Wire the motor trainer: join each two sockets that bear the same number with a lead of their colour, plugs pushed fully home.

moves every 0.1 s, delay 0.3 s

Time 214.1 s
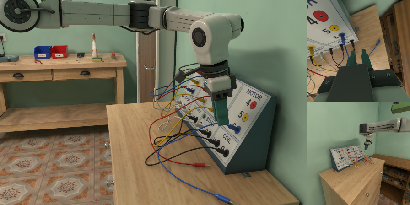C520 R548575411525597501502500400020e493509481

R471513467498511488500e504503489
R482519469498509491500
R495521474499506494500
R503517484499503497500
R506512493
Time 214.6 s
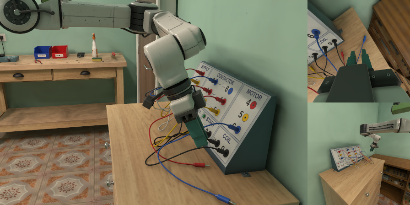C520 R533583394545589491481500402020e493510479

R506506498
R504503499
hold
R500500500
hold
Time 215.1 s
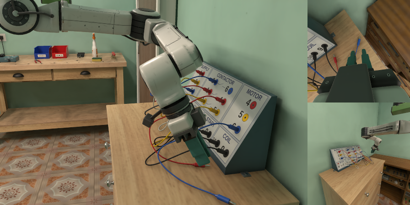C520 R535589388549587489477500403020e495516474

hold
R504507503500504500500e498501503
R509514506500508500500e497503506
R512520506500511500500
R511524503500514500500
R512523500500515500500
R511523496500515500500
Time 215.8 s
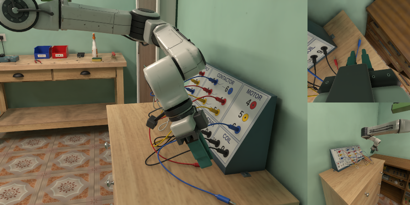C520 R538592389548587486472500404020e494517475

R511526492499515500500e499513494
R511528489499514500500
R510522491500509500500
R507516494
R505509496
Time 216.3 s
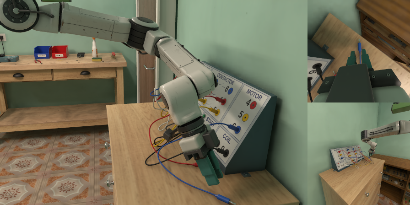C520 R545608388541587472445500417020e493526474

R503506498
hold
hold
R500499500500500500480
hold
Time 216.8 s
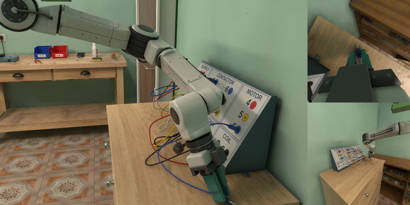C520 R548614385540587470440500420020e493530471

hold
hold
hold
hold
hold
hold
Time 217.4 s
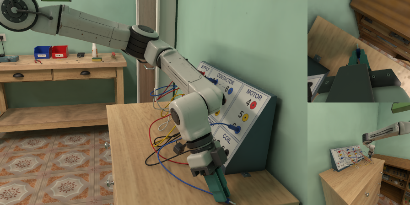C520 R548614385540587470440500420012e493530471

R500489501500499500500
R500476503500498501500
R500462506500495503500e503476510
R500454508500492505500e504471508
R500449508500490506500e503468508
R499449509500489507500e502468507
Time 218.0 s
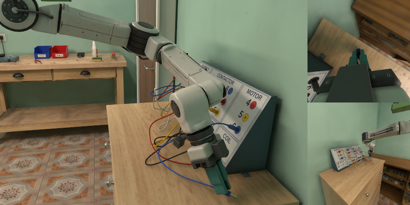C520 R548608386539587471442499418011e493527473

R500449509500489508500e501470506
R500449509499488508500e500473505
R500450510498487508500e499474505
R500451513498487508500e498475506
R502455522498487508500e495478512
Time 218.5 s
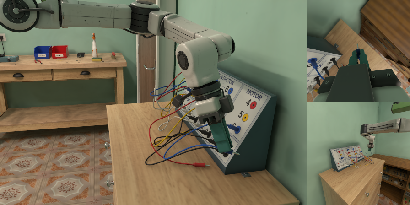C520 R548578391533592478462492408011e494508478

R503462531497486508500e492483519
R504472540496486508500e489491526
R505481545496486508500e487497529
R506490549496486508500e486501529
R506495550496487508500e485502528
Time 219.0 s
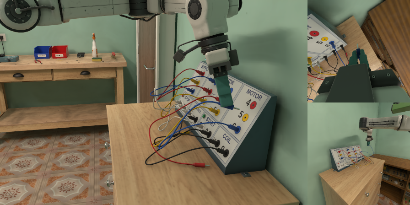C520 R548557403525595480486484402011e492498483

R506498551495487507500
R506498550495487506500
R506498551495488506500
R506498550495489505500e483504523
R507500550496490504500
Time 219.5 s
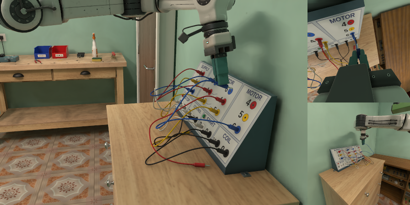C520 R551552432516596477516474405011e481500502

R507503548496491504500
R505516536497493503500
R504527523498495501500
R506524511
R508515505e504506496
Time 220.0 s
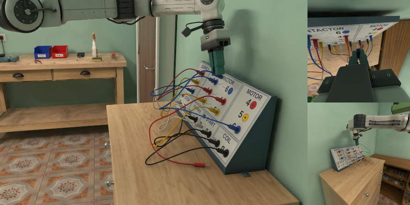C520 R554555458513595471535468412011e473505512

R506507501e506499495
R504503500
R503501500500500500500
R502500500
hold
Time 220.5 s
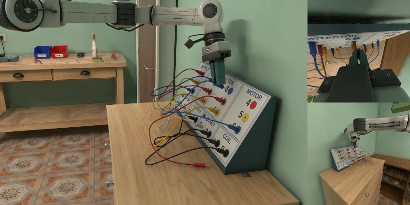C520 R557563461514595471536468413011e474509512

hold
hold
hold
R503501500500500501500
R507503501
R510505501500500501500
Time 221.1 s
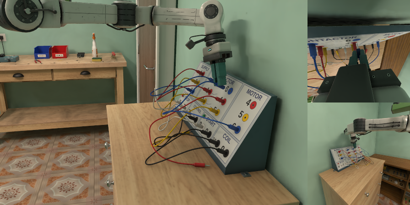C520 R558563461513595471536468413011e474509511

R511506502
R514507503
R515508503
R511506502
hold
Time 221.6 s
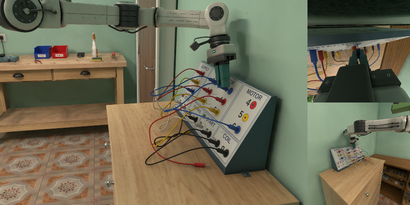C520 R562565462512595471537468413011e477511507

R507504501
hold
hold
R503502500
R500500500500499497513
R500500499500499498500
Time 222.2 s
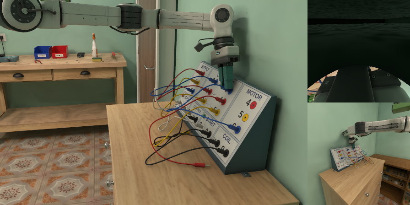C520 R564566462510595470537469412011e480512504

hold
hold
hold
hold
hold
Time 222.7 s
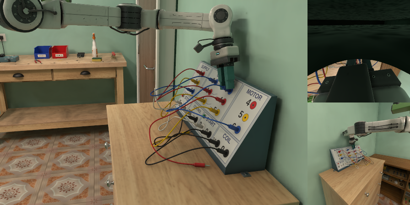C520 R564566462512595470537468413024e479512505

hold
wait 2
R498489503
R495478507
R485471510502500498500
R477472510505499497500
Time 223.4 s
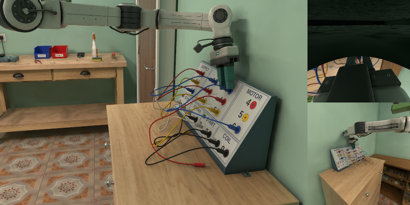C520 R564566462512595470537468413024e479512505

R482482506
R494493501
R500500500500500500496
R487503499502500498500
R467509498507499495500
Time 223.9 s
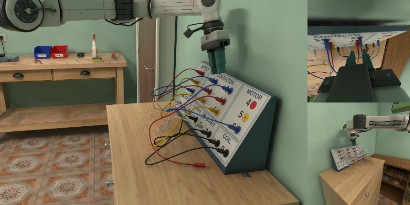C520 R557554466515596475537471412024e472505513

R455513498510498493500
R452514498511498492500
R452515497512498492500
R500500502500500500500
hold
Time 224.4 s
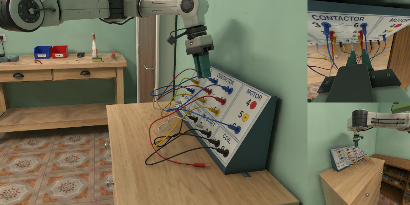C520 R544558464523596485536477410020e464504521

hold
hold
hold
Re500504500
Re500516499
Re502529498
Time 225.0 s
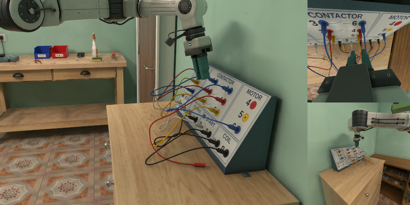C520 R544558464523596484535477409020e464504521

Re503542495
Re504556493
R500499500
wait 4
R506500497
R512500493
R514500491
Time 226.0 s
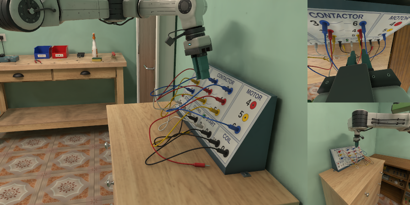C520 R544558464523596484536477410020e463504521

R513500491
R508499495
R503499498
hold
hold
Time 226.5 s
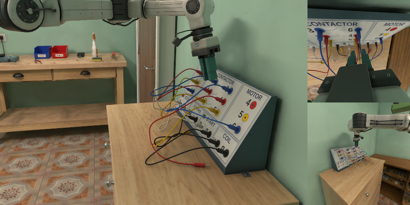C520 R550558461523596485536477410020e469505516

R500500500
R500500500e502511498
hold
Re503533495
Re504544493
Re504555490
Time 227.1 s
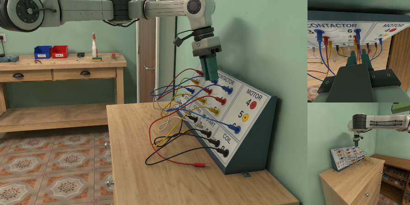C520 R551558461523596484536477410020e469506516

Re503556489
Re506579482
hold
hold
R499499500501500500500
hold
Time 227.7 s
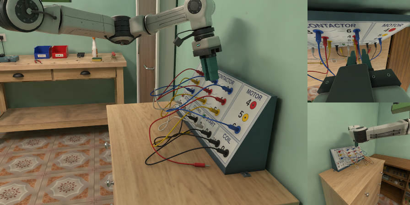C520 R551558460523596484536476410020e470523513

hold
R489499501501500499500
R478499502503499498500
R465503503506499496500
R457508503508499494500
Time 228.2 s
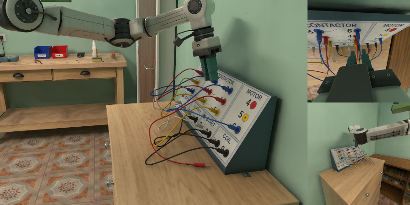C520 R550558461523596485536477409020e470526512

R453511504509499493500e471508521
R453512504510499493500e472504520
R453513504511499493500
R453513503510499493500
R454513504510499493500
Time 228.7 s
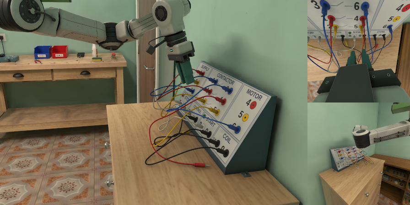C520 R529562462533594498536486408020e459530521

R456514504509499494500e481496512
R469519505506499496500e485489511
R484523507504500498500e487495508
R497519506502500499500
R504512503
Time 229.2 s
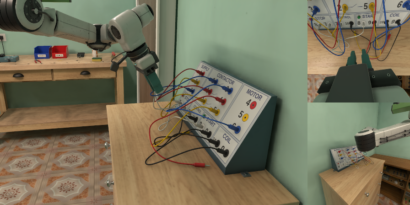C520 R504571464546587517537499407020e444531529

R505506502
R504503501
hold
hold
R500500500
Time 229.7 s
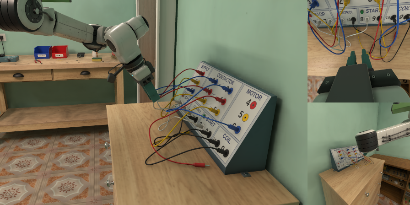C520 R505577466546587518537500407020e441532530

hold
R501501500500500500493
R506509501
R511518503
R517527506
R521533508500499500500e500512495
R522536508e501513494
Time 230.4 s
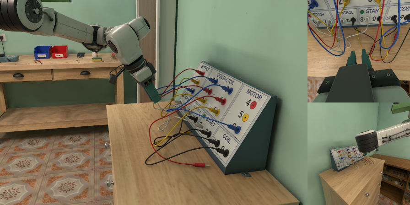C520 R506579466546587518537500407020e441533530

R521537508500499499500e501515493
R520537508e500516493
R519536508e501515492
R516530506500500500500
R514521505500500500507
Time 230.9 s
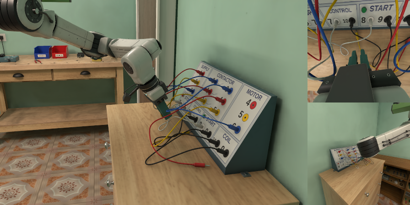C520 R518599471546587519538500408013e442542526

R520511508
R526505511
R521506509
R512509504e506501496
R505508502e503501498
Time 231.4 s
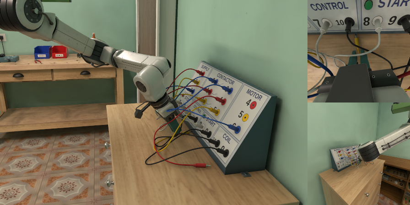C520 R528611475546587519539500408013e445546522

R503504501
hold
R500500500
R500500500500500500490
R500500500500500500490
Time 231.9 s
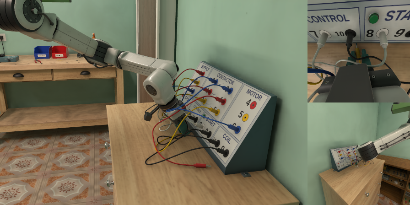C520 R533615477546587519539500408020e446547521

R500500500500500500490
hold
hold
R500500500500500500493
R500500500500500500494
R500500500500500500494
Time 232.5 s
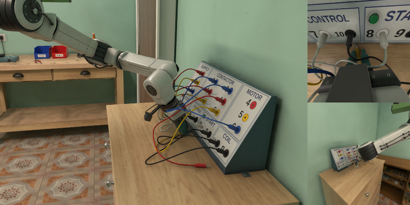C520 R533615477546587519538500408014e446547521

R500500500500500500494
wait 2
R496494499
R490489496
R479489492
R470491488e489499506
R466482485499500501500e490494508
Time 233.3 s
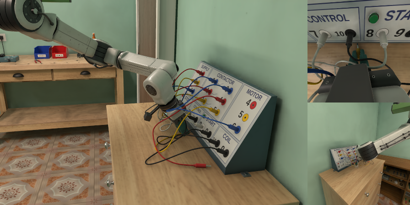C520 R532613477546587519538500408012e445546522

R467471483497501503500
R473461483496501505500
R480455484495501506500
R488451485495502506500e511478504
R495449486495502506500e516475503
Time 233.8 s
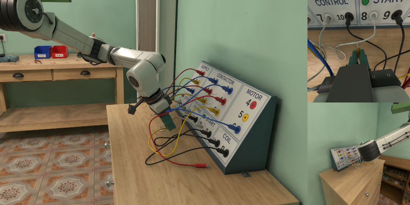C520 R516602469544588516538498407012e441543526

R502448487494502506500e519475500
R507450487494502506500e521476497
R515455483494502507500e527478492
R523463477493502507500e533482484
R532476472493502507500e537488477
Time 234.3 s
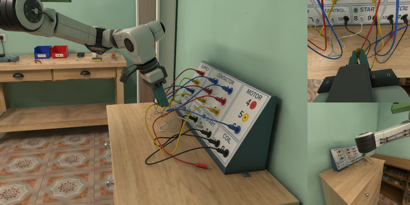C520 R513576462535593506535493407012e449530527

R538488469494502506500e538493472
R540495466494502506500e538497467
R541497466494501506500e535497466
R541499467494501505500e533496464
R541499467495502505500
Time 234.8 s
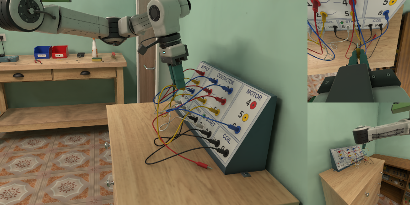C520 R528562448523597494533486407012e469524514

R541500467495502504500
R540504469496501503500
R531517476497500502500
R520527485498500501500
R513525495
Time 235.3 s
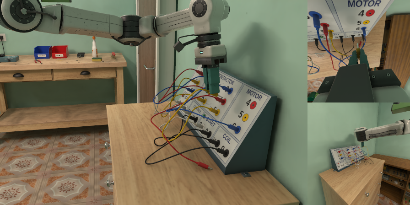C520 R551561431512598483532480407012e486522493

R510516500500500500500
R507508502
R505504502
R503502501
hold
